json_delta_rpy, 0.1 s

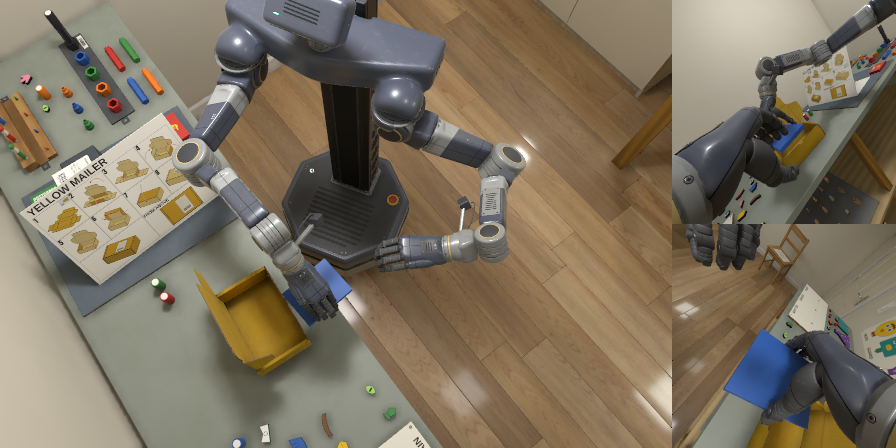R 540 189 1062, 1 1 -100, 45 89 1, 96, tips 14 -15 122, 21 103 125, 4 106 124, -12 102 122, -28 99 105. L 404 321 1112, 25 -52 -82, -34 74 -57, 49, tips 14 -15 124, 21 -79 125, 4 -79 125, -13 -79 122, -27 -82 110. Base. Camera 778 409 2372, -30 -18 -94, -39 92 -5

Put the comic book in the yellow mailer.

{"right": {"grip": 0.93}, "left": {"grip": 0.52}, "base": {"forward": 4.0, "left": -5.6, "turn_left": -1.8}}
